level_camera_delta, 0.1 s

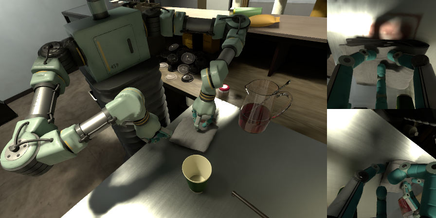R -105 527 402, 17 97 17, 67 -24 70, 10, tips 0 0 147, 17 10 109, -17 10 108. L 74 578 496, -20 98 -4, 98 20 -4, 24, tips 0 21 146, 17 -10 146, -17 -10 147. Camera 1519, -10 68 73, 99 15 0

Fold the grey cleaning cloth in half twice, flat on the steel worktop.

R500500500500500500499t500500500i500500500m500500500 L495500500498500495515t500511501i509495500m495497500
